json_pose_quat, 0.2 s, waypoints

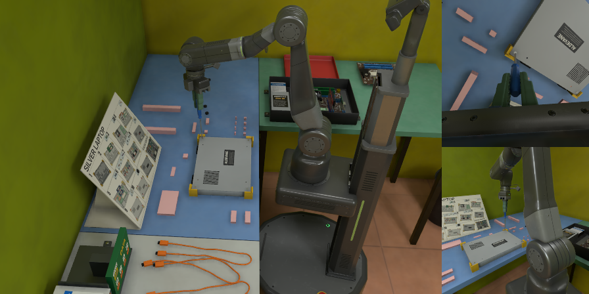R 507 -21 176, -9 12 -99, -75 64 14, 13. Base. Camera 95 1314 1151, 18 -74 -65, -97 -24 0
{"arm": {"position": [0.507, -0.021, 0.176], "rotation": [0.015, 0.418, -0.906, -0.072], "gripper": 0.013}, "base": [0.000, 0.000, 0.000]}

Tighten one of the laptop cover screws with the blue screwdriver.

{"arm": {"position": [0.507, -0.020, 0.176], "rotation": [0.012, 0.488, -0.870, -0.073], "gripper": 0.004}}
